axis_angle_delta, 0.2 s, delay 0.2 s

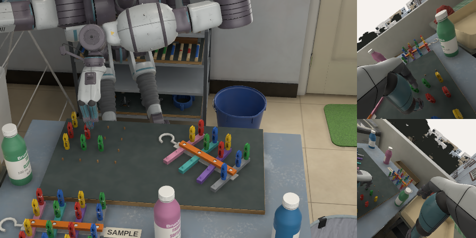R 550 -480 363, 0 0 -100, 100 0 0, 119, tips 21 -14 152, 30 130 154, 6 130 155. L 642 -210 104, 1 0 -100, -98 21 0, 18, tips 21 -31 154, 23 -85 155, 9 -54 92. Camera 2087 -288 1240, -76 19 -63, 25 97 -1

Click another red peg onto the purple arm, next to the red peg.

right position: 0.0 0.0 0.0; rotation: 0.34 -0.64 0.69 0.1
left position: -1.3 -1.5 -0.3; rotation: 0.04 0.03 1.00 1.4; gripper: 1.7; thumb: 0.0 0.0 0.0; index: 0.0 0.0 -0.1; middle: 0.0 -0.1 0.0
